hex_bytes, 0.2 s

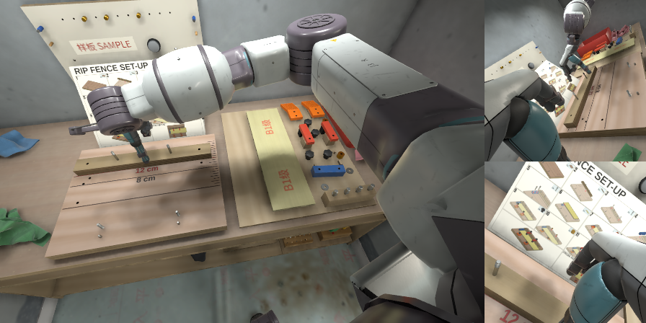R -314 519 459, 0 100 0, -21 0 98, 71, tips 22 -7 154, 22 115 157, 8 54 93. L -712 415 187, 26 94 23, -71 35 -62, 119, tips 21 14 152, 30 -130 154, 6 -130 154. Base. Head -27 54. Camera 656, 0 81 59, 100 0 0

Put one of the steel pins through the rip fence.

55977A7108127FB6D07E180384E8068017D47FE800800800800800800800800800000800800800800800800800800800800800800800800
